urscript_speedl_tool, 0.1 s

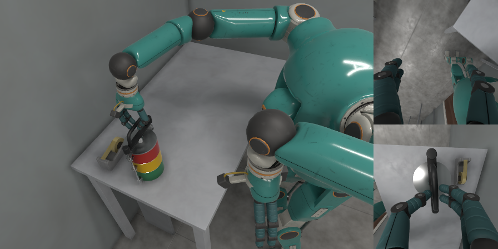R -234 648 635, -10 99 5, -91 -11 41, 14, tips 0 -16 146, 12 14 147, -12 14 146. L 95 563 285, 0 100 0, -4 0 100, 126, tips 0 75 145, 12 -74 147, -12 -74 147. Base. Camera 903, -7 72 69, 100 10 0

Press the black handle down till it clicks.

speedl(in_tool([0.000, 0.008, -0.072, 0.00, 0.00, 0.00]), a=5) # right
rq_move(176) # right
set_thumb([0.000, -0.082, 0.009]) # right
set_index([0.000, 0.082, 0.000]) # right
set_middle([0.000, 0.092, 0.000]) # right
speedl(in_tool([0.000, 0.000, 0.000, 0.00, 0.00, 0.00]), a=5) # left
rq_move(0) # left
set_thumb([0.000, 0.000, 0.000]) # left
set_index([0.000, 0.000, 0.000]) # left
set_middle([0.000, 0.000, 0.000]) # left
set_base([0.000, 0.000, 0.00])
